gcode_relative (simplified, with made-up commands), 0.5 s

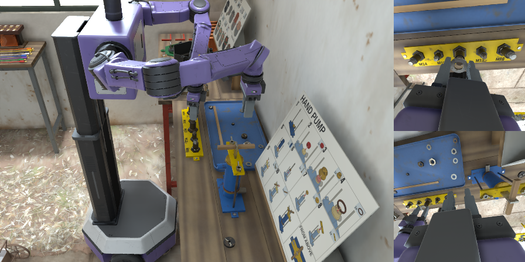R 525 -243 272, 0 0 -100, 9 -100 0, 24. L 345 -18 96, 1 0 -100, -18 -98 0, 38. Base. Camera 339 -1198 931, 1 79 -62, 100 0 2

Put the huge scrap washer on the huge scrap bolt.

T2 G91 G1 X0.1 Y-0.9 Z-4.2 A0.0 B0.0 C0.0 S31.7
